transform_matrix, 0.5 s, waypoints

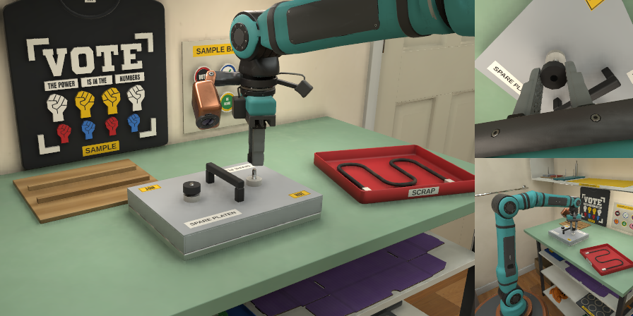R 680 38 103, 0 0 -100, -90 44 0, 29. Camera -69 590 432, 78 -53 -34, -56 -83 2
matrix: -0.437 -0.900 0.000 0.680 -0.900 0.437 -0.004 0.038 0.004 -0.001 -1.000 0.103; gripper: 0.029

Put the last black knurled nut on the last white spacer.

matrix: -0.378 -0.926 0.005 0.679 -0.926 0.378 0.002 0.043 -0.004 -0.004 -1.000 0.100; gripper: 0.000
